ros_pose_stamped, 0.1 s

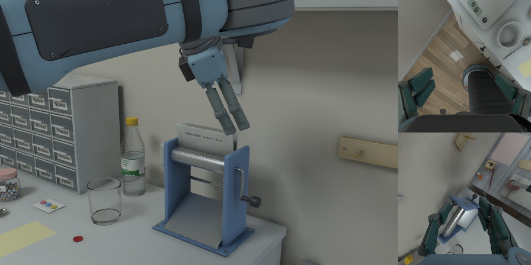R 360 -571 303, 24 -47 -85, -92 16 -35, 60. L 552 212 199, 0 0 -100, 0 -100 0, 120. Camera -331 -382 467, 95 -17 -27, -17 -98 1
right_pose: {position: {x: 0.3595, y: -0.5711, z: 0.3034}, orientation: {x: 0.590, y: -0.759, z: 0.270, w: 0.050}}
right_gripper: {position: 0.0595}
left_pose: {position: {x: 0.5522, y: 0.2118, z: 0.1994}, orientation: {x: -1.000, y: 0.000, z: 0.000, w: 0.000}}
left_gripper: {position: 0.1200}

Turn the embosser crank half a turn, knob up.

right_pose: {position: {x: 0.3596, y: -0.5869, z: 0.2861}, orientation: {x: 0.552, y: -0.793, z: 0.252, w: 0.044}}
left_pose: {position: {x: 0.5520, y: 0.2119, z: 0.1994}, orientation: {x: -1.000, y: 0.000, z: 0.000, w: 0.000}}
